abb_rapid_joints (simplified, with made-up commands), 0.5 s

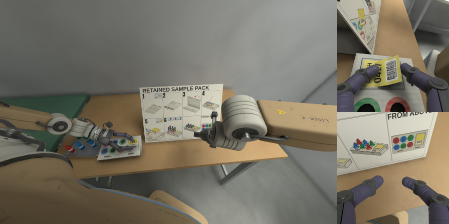R joints 97 -5 -100 99 -78 -29 -93, 422 10 126, 51 15 -84, 28 -96 1, 28, tips 0 -23 146, 0 22 146. L joints 26 92 -81 108 -1 38 148, 259 331 56, 31 -82 -49, -83 -48 29, 31, tips 0 19 148, 0 -29 147. Torso joints 497. Base. Camera 93 39 569, 63 31 -71, 44 -90 0
T_ROB_R: MoveAbsJ [96.6,-5.5,-99.9,98.6,-77.8,-28.7,-92.9], v10, fine, tool0;
T_ROB_R: g_MoveTo 28.4;
T_ROB_R: Set_thumb [0.0,-23.0,146.2];
T_ROB_R: Set_index [0.0,22.0,146.2];
T_ROB_L: MoveAbsJ [26.0,91.5,-80.9,108.3,-0.6,37.8,147.8], v10, fine, tool0;
T_ROB_L: g_MoveTo 31.3;
T_ROB_L: Set_thumb [0.0,18.6,147.8];
T_ROB_L: Set_index [0.0,-29.2,147.0];
Set_torso [496.9];
Set_base [0.0,0.0,0.0];

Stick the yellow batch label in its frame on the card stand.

T_ROB_R: MoveAbsJ [96.7,-5.6,-99.9,98.4,-77.8,-28.6,-93.0], v10, fine, tool0;
T_ROB_R: g_MoveTo 28.6;
T_ROB_R: Set_thumb [0.0,-23.2,146.1];
T_ROB_R: Set_index [0.0,22.3,146.3];
T_ROB_L: MoveAbsJ [25.9,91.2,-81.0,108.0,-1.1,37.6,147.8], v10, fine, tool0;
T_ROB_L: g_MoveTo 67.8;
T_ROB_L: Set_thumb [0.0,38.0,147.4];
T_ROB_L: Set_index [0.0,-48.3,148.0];
